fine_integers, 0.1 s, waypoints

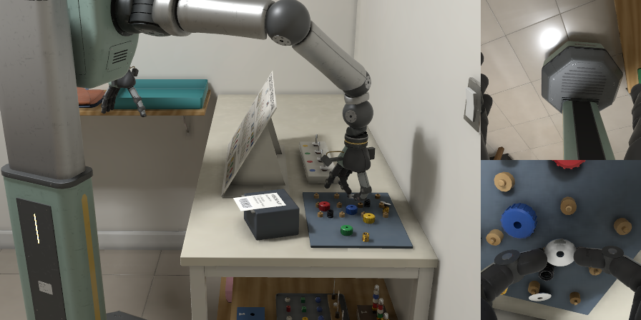R 259 -704 35, 0 0 -100, 65 76 0, 21, tips 0 -21 129, 23 90 139, 0 18 130, -23 92 138. L 453 171 112, 0 0 -100, 0 -100 0, 126, tips 0 76 145, 23 -74 147, 0 -74 147, -23 -74 147. Base. Camera -1171 -1075 721, 83 41 -37, 44 -90 -1
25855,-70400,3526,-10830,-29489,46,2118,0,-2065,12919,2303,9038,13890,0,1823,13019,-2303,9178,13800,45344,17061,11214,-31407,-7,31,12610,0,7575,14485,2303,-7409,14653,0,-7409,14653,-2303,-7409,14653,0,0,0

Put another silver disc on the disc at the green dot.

25854,-70419,4237,-10805,-29495,62,702,0,-1713,12772,2303,8838,13990,0,1367,12822,-2303,8878,14000,45369,17053,11185,-31416,-8,17,12610,0,7575,14485,2303,-7409,14653,0,-7409,14653,-2303,-7409,14653,76,21,-3
